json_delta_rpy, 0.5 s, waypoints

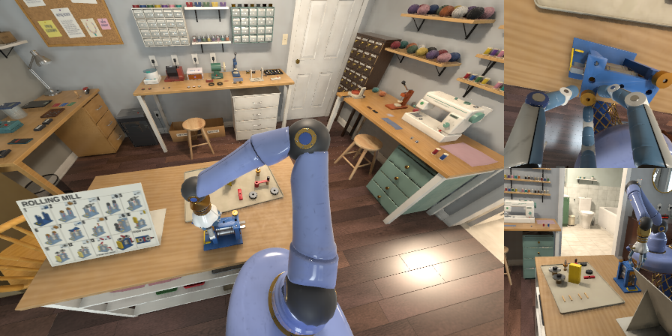R 334 246 147, 0 0 -100, -29 -96 0, 34, tips 0 -25 146, 22 13 147, -22 13 147. Base. Camera 19 137 784, 69 -12 -72, -17 -98 0

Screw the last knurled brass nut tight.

{"arm": {"position": {"x": -0.3, "y": 0.1, "z": 0.0}, "rotation": {"roll": 0.0, "pitch": 0.0, "yaw": -0.1}, "grip": 0.05, "thumb": {"thumb_x": 0.0, "thumb_y": 8.2, "thumb_z": 0.0}, "index": {"index_x": -7.8, "index_y": -4.7, "index_z": -0.9}, "middle": {"middle_x": 7.8, "middle_y": -4.7, "middle_z": -0.9}}, "base": {"forward": 0.0, "left": -0.2, "turn_left": 0.0}}
